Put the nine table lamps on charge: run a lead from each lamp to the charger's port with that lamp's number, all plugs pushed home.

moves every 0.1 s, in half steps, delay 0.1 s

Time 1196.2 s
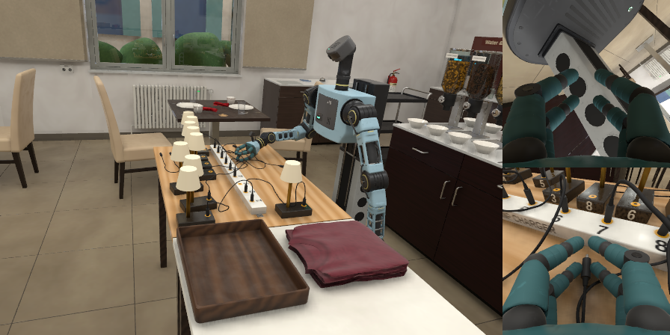C521 R495658700430533436433500574003t518490631i519510631m481512632r481487632e597634777 L647748636488563577422447532017t519517631i519483631m481484631r481517631e640638598

Rt500494500i500506500m500498497r500501498
Rt500493500i500507500m500501497r500498498
Rr500498498
Rm500502498r500498498
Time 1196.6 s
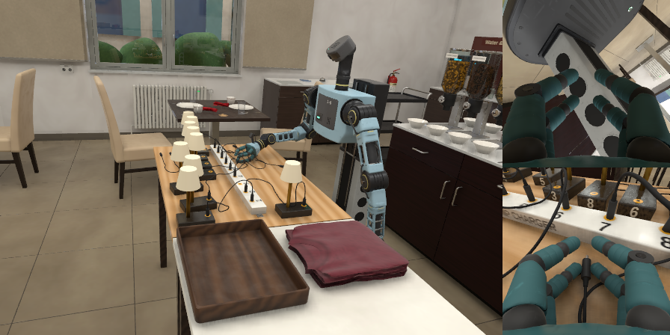C521 R495659700430532436433500574014t518485631i519515631m481513630r481486631e597634777 L647748636488563577422447532017t519517631i519483631m481484631r481517631e640638598

Rm500502500r500498500
R503500504m500503501r500498501
R507500507m500503502
R511502509r500499501
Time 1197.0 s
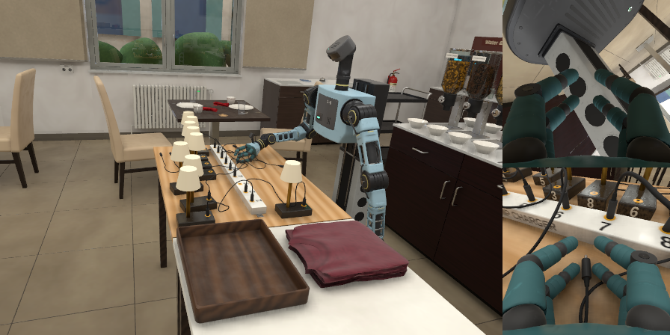C521 R496659700430532436433500574017t518483631i519517631m481516630r481484631e597633778 L647748636488563577422447532017t519517631i519483631m481484631r481517631e640638598

R511502509
hold
hold
hold
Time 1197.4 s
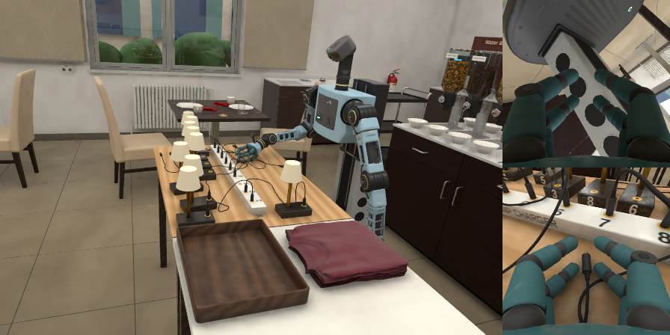C521 R497659701430532436433500574017t518483631i519517631m481517631r481483631e598633779 L647748636488563577422447532017t519517631i519483631m481484631r481517631e640638598

hold
hold
R502502502500498500500
R501504504500496500500t500505500i500494500m500495500r500505500
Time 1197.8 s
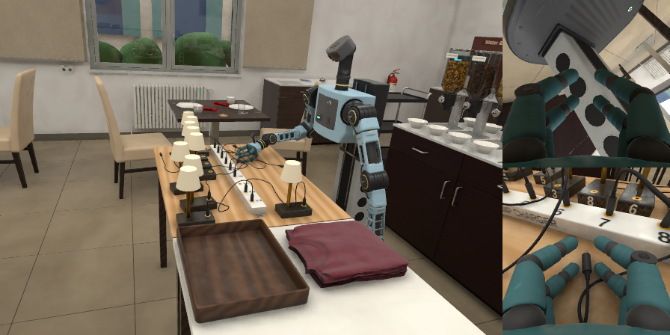C521 R497659701430532436432500574017t518483631i519517631m481517631r481483631e598632779 L647748636488563577422447532017t519517631i519483631m481484631r481517631e640638598

R501504504500494500500
Rt500505500i500494500m500495500r500505500
Rt500505500i500494500m500494500r500505500
Rt500505500i500494500m500493499r500505500
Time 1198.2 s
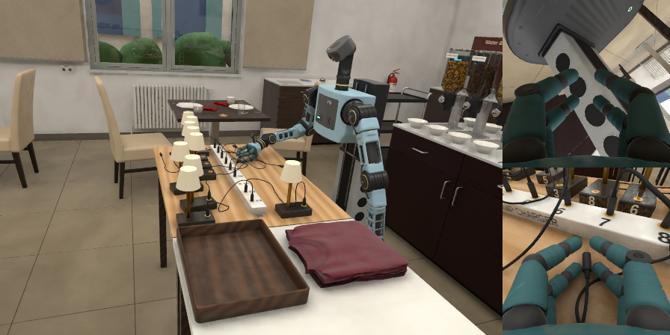C521 R497659702432532434431500572005t518489631i519510632m481515632r481487631e596630782 L647748636488563577422447532017t519517631i519483631m481484631r481517631e640638598

Rt500505500i500494500m500495499r500503500
R502502498t500499500i500502499
R502492498m500494498
R500478500m500493498r500503499
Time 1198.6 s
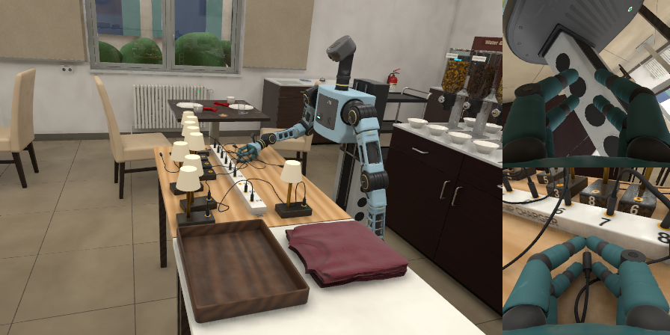C521 R497659702432532434430500572001t518491631i519509631m481514632r481488632e596630782 L647748636488563577422447532017t519517631i519483631m481484631r481517631e640638598

R500458500
R500446500m500493497r500504498
R502454500m500493498
Rm500492497r500505497
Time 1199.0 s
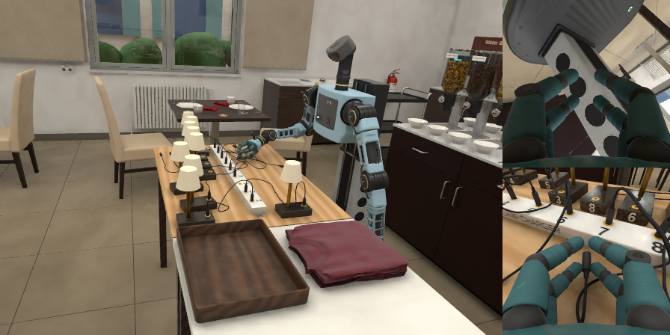C521 R497652702432533434430500572004t518490631i519510631m481512632r481487632e597631782 L647748636488563577422447532017t519517631i519483631m481484631r481517631e640638598

Rr500506497
Rm500492497r500507497
hold
Rm500492497r500508498
R500496498m500491497
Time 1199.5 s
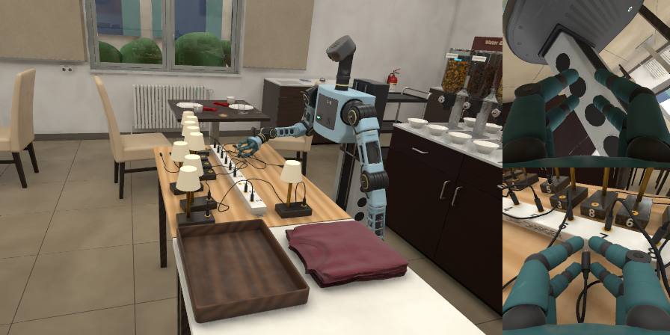C521 R497651702432532434430500572004t518490631i519510631m481512632r481487631e597631782 L647748636488563577422447532017t519517631i519483631m481484631r481517631e640638598

R503474494504494497500r500509497
R503450490507486493500r500510497
R500432488513478490500m500491496
R496428483518470484500m500490496r500511496
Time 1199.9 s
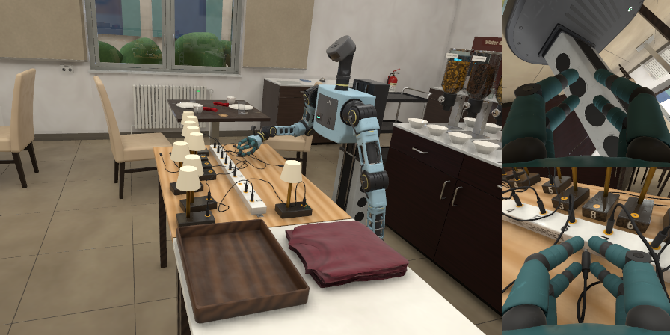C521 R498647701435535432428500569004t518490631i519510631m481512632r481487632e593629784 L647748636488563577422447532017t519517631i519483631m481484631r481517631e640638598

R488432482522464483500r500511496
R484442482525462481500r500512496
R478452485528460484500m500489495r500512495
R476460487528460484500
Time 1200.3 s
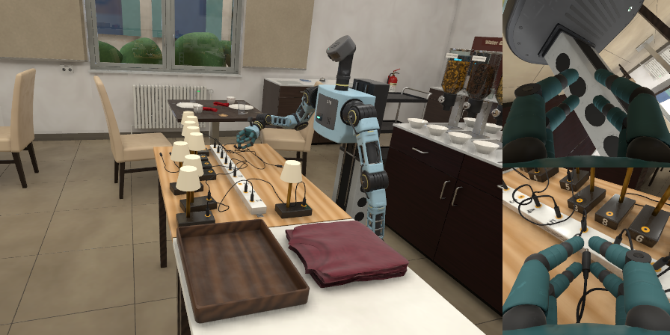C521 R496637698452549427416500555004t518490631i519510631m481512632r481488632e575621789 L647748636488563577422447532017t519517631i519483631m481484631r481517631e640638598

R474466486530460486500r500513495
R472472486530460488500m500488495
R470476486530460490500r500513494
R470480486530458490500
